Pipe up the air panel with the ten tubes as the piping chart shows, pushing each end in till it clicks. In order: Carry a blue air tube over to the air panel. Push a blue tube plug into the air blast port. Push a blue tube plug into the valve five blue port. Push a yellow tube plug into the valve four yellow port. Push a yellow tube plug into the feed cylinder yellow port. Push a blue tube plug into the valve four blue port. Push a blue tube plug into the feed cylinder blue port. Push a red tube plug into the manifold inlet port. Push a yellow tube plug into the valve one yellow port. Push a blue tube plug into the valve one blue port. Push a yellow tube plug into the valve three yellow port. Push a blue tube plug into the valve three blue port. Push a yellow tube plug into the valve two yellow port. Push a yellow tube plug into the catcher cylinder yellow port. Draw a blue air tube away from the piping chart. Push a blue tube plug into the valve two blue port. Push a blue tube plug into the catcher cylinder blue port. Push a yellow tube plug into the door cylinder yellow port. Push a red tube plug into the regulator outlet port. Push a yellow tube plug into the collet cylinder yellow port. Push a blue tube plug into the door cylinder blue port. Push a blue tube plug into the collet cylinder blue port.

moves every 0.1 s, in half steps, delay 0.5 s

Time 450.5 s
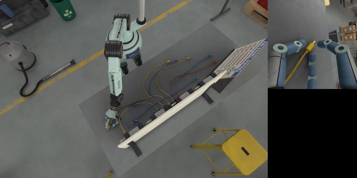C568 R424806295467559426409460508032t500474647i519511646m479511647e453699391

R496518495500502500500
R497522499t500505501i495497500m505497500
R498522501t500509501i490494500m509493500
R496522501t500508502
R496520499t500498501i495497498m502495499
Rt500498499i495497495m504492495
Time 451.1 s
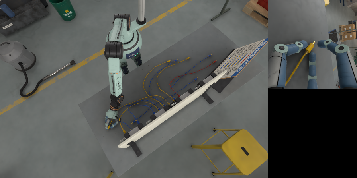C568 R424807294466558426409460510028t500479646i519511647m481512647e453700391

Rt500500498i493496494m508489493
Ri495497496m507490494
R499512503t500502500i496497498m507489495
hold
R499510503
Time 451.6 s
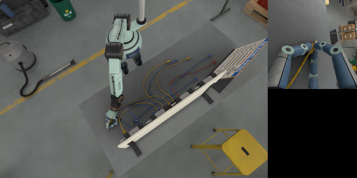C568 R424808294466558426409460511009t500490644i510506646m489512647e453702390

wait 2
R499508503
R499504503
R499500503i496499498m506489495
R499492503
R501480502
R501464502i502501501m505492496
R502456506t500504499i505503503m503494498
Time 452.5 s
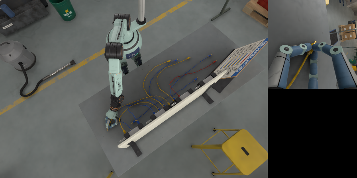C568 R423808294466558426409460511006t500489644i507504643m490510645e453702390

R502452506t500504498i505502503
R502456506t500502499m500495499
R501474504i501500501
hold
Rm501496499
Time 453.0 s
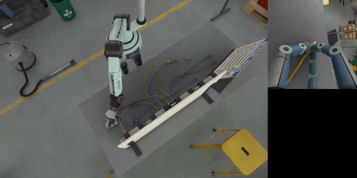C568 R423804294466559427409460510005t500487645i504503642m490508645e453698392

hold
hold
hold
Rt500504499i499500500m503497499
hold
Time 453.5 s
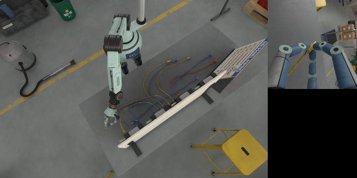C568 R424795296466559427409460510010t500486646i509505645m488507646e453691395

R500502500
R499514498t500502499m503497498
R499530498i501500500
R499542496
R499546496m502498499
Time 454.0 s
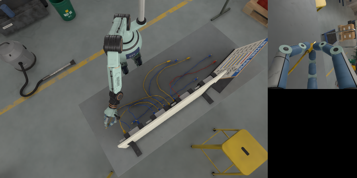C568 R424795296466559427409460510010t500486646i509505645m487507646e453691395

R497542499
R499530498m501498499
R500512500t500501500m500499500
Rt500499500i501501500m499500500
R500500500t500496500i503502500m497501500
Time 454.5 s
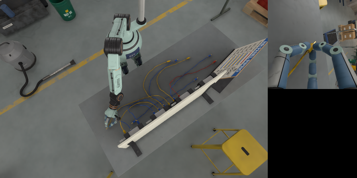C568 R424800295466559427409460510010t500486646i509505645m488508646e453695393

Rt500494500i505503500m496502500
Rt500492500i508505501m493503500
Rt500492501i507504502m495502500
Rt500492502i506503502m496502500
R501502502t500493502i503502501m496501500
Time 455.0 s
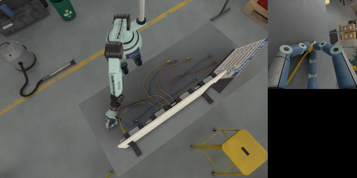C568 R424807295466559427409460510011t500486646i509505645m487509647e453700391

R502498506t500493502
R505494509t500493502i501501500
R505494507m500499500
hold
Rt500501500
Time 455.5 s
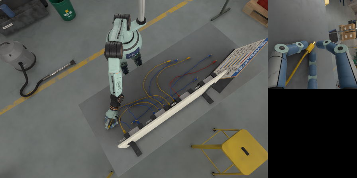C568 R423807295466559426409460510025t500480645i518510646m482511646e453700391

Rt500504500m501500500
R499502498500502500500
R495506493500504500500
R492510490500504500500t500502499
R493516492
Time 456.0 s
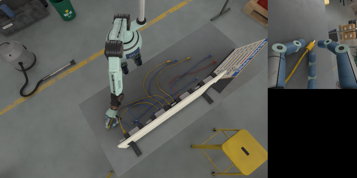C568 R424806296466559427409460510033t500473647i520511646m480511646e453698391

R497520497t500506500i495497500m505497500
R497520499t500509501i490494500m509494500
R498520501t500508502i490494500m508493501
R498518501t500498501i496498498m501496499
R498518501t500498499i495498496m503493496
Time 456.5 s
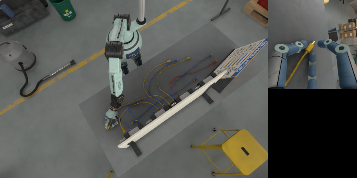C568 R423806294464559427409460512028t500479646i520511646m481512646e453700391

Rt500500498i494496495m507490493
R499514503m506490495
R497512503t500502500i495497497m507490495
R497510503i496498498
R499508503
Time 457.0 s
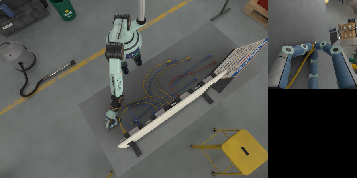C568 R423808294464558427409460513009t500490645i511506646m489512647e453702390

hold
Rm506490495
hold
hold
R499504503
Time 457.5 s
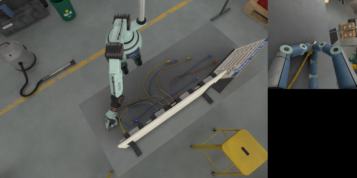C568 R423808294464558427409460513006t500489644i507504643m490511645e453702390

R499498503
R499490503i497499499m506489496
R501480502t500504498i499500499
R501466502t500503499i504503503m503493498
R501456504t500501500m500496499
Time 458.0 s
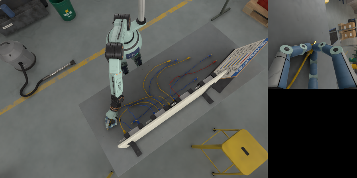C568 R423808294464558427409460513006t500489644i507504643m489510645e453702390

R502452506i504502502
R502458506t500502499
R501474504t500504499i500499500m503496499
hold
R500500500501502502500
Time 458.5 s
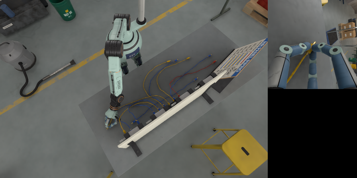C568 R423802295464559427409460512007t500487645i506504643m488508646e453698392

Rm505497498
R500500500500500500500
hold
hold
hold
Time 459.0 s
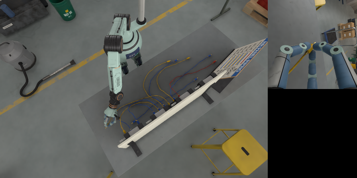C568 R423795296464559427409460512010t500487646i509505644m486508647e454691395

hold
R496478508498494501500
R492454520496486501500
R490434531496480501500
R493426541496476501500
R503424550496478499500t500503498i499500499m505496497
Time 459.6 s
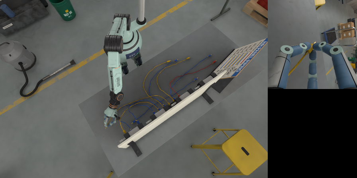C568 R423795296464559428409460513009t500487646i509505644m487508647e454691395

R513430555495480498500t500504497i497499498m507496496
R525436559497482497500t500505497i496498498m508495495
R533442563496482495500t500506497i496498498m508494495
R540446564498482494500i497498498m507492495
R545450561498482494500t500507497
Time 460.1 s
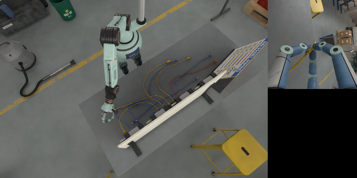C568 R422782302473556422409458502009t500487646i509505644m487509647e450679403

R550452557499480496500
R555452553501478496500
R562450548502474495500
R566452543502470495500
R569456533502468495500
